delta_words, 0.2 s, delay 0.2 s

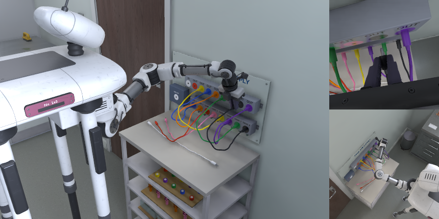R 331 653 1258, 30 92 26, 66 0 -75, 13. Base. Camera 924, 0 47 88, 100 0 0

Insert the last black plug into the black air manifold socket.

R right 3 up 2 away 3 tipaway 0 close 13 B500500500
